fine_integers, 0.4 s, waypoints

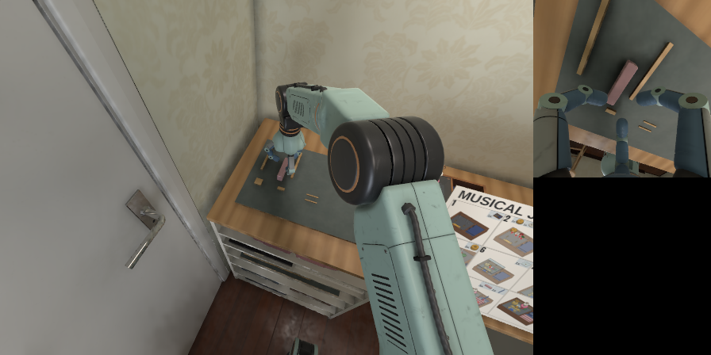R 530 354 70, 0 0 -100, 0 -100 0, 44, tips 0 -30 132, 26 15 132, -26 15 133. Base. Camera 40 236 699, 54 20 -82, 36 -93 0
53033,35398,6956,-31380,52,-16,4372,0,-3039,13249,2559,1488,13240,-2566,1476,13256,0,0,0

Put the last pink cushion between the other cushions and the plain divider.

53136,35522,3210,-31382,44,-16,4428,0,-3056,13231,2590,1507,13254,-2602,1485,13270,1,6,0
